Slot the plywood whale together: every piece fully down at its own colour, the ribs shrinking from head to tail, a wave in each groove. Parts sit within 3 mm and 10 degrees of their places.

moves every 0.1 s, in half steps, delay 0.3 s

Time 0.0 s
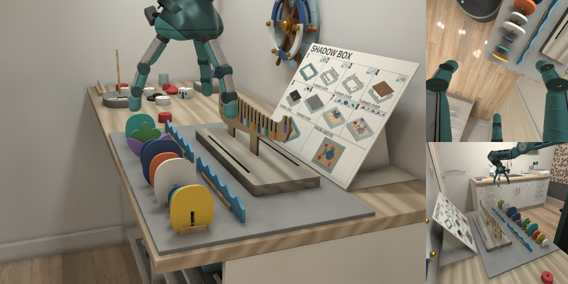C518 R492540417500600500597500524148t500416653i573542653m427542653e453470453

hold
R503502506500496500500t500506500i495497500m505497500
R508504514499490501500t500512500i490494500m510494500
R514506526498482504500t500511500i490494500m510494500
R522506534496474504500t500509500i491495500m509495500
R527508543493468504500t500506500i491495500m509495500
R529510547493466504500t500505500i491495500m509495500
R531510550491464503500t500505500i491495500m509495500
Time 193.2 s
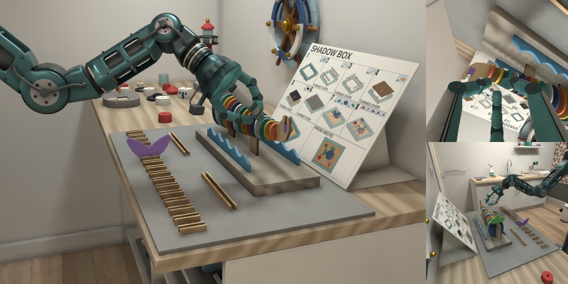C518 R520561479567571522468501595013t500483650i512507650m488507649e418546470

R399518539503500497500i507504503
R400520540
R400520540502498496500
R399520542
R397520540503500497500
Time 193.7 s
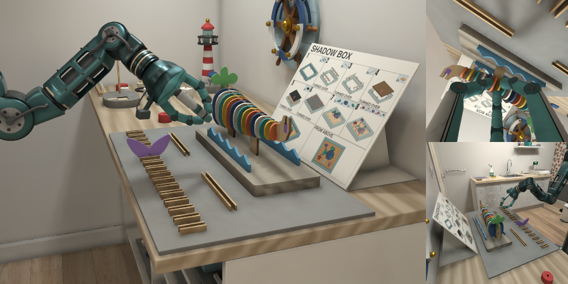C518 R492565489570568523468501595018t500482652i514508652m485509652e397560472

R400522540503500497500
R400526540
R404528539500498497500
R416534534
R434540527501500499500
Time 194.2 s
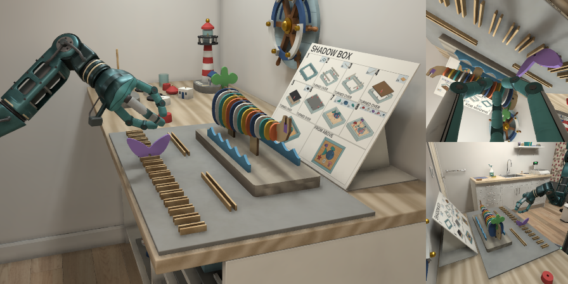C518 R465571500572565524468501595021t500481652i516509652m484509652e376568469

R460538516
R484532507
R497518503
hold
hold
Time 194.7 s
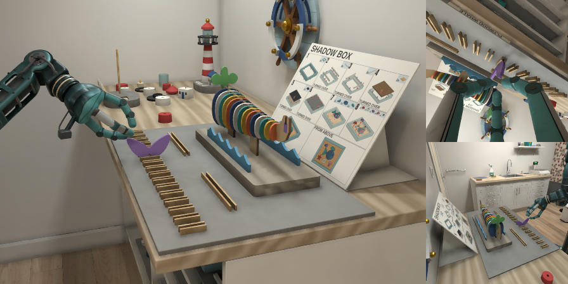C518 R448580507573564524468501595021t500481652i516509652m484509652e363570463

hold
hold
hold
R500498500
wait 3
R504512502
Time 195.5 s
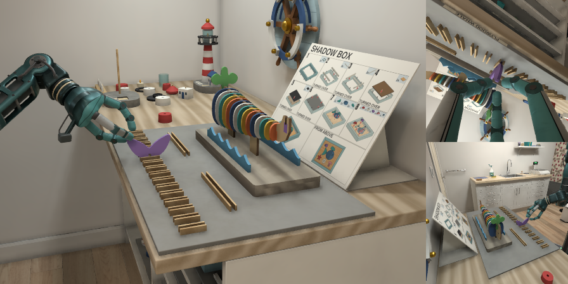C518 R448581507573564525467501594021t500481652i516509652m484509652e362570462

R508524503t500501500i499499500m501499500
R510528504t500503499i496498499m504498499
R508524503t500501500i499499500m501499500
R507520502t500503499i496498498m504498498
R504516502t500499501i501501501m499501501
Rt500499501
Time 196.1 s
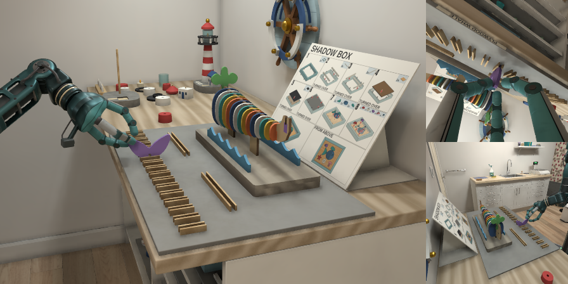C518 R449585508573564525467501594018t500483652i515509652m485509652e362570462

R500502500
Rt500502500i499499500m502499500
Rt500505500i496498500m504498500
Rt500505500m504497500
Rt500505500i496498500m504498500
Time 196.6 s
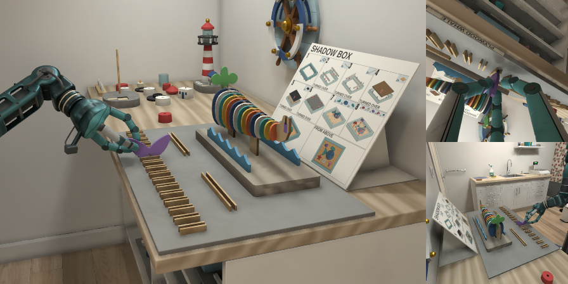C518 R450588508573564525467501594018t500483653i515508652m485509652e362570462

Rt500500499i496497500m505497500
Ri499500500m505497499
Rt500500499m506497499
Rt500506498i494497497m506497497
Rt500516493i482490489m516491489
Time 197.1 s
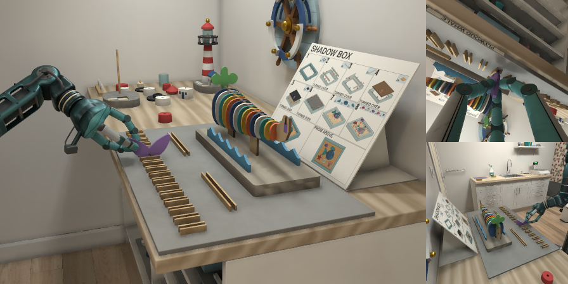C518 R450588508573564525467501594009t500486653i511506653m489506653e362570462

Rt500524486i473484479m525485479
Rt500527483i473484478m528484476
R503488500i475485479
R507474499m526484478
R521460491t500525484m526484478
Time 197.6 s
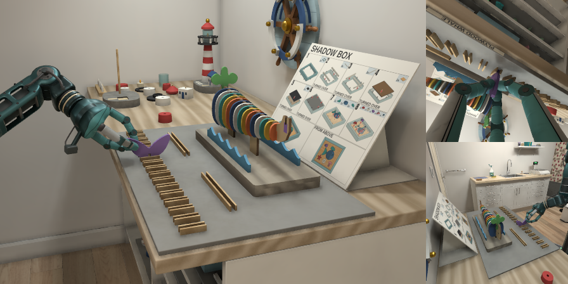C518 R450588508573564525467501594002t500486653i506503651m494503651e362570462

R539450480i474485477m525484478
R559446469m525484478
R570450458m525484478
R577454451t500526484m525484479
R579456449m525484479
